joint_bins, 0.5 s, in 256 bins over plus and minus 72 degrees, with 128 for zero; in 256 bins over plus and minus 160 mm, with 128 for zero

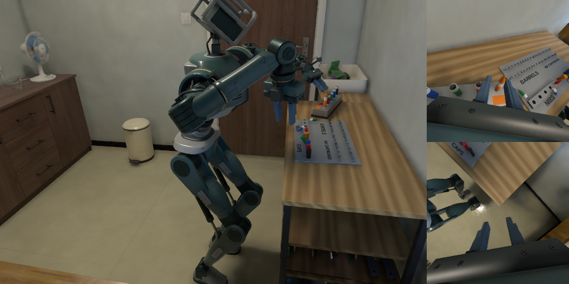R joints 119 75 -86 110 -67 107 -24, 369 -335 1112, 8 15 -99, 91 -42 1, 36. L joints 88 100 -99 93 -42 44 -64, 449 506 951, 69 -43 -58, -53 -85 1, 28. Torso joints 352. Base. Camera 488 -1220 1486, -33 83 -45, 93 35 -5

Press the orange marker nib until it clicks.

128 128 128 128 128 128 128 84 122 109 160 136 54 175 229 65 128 128 128 128
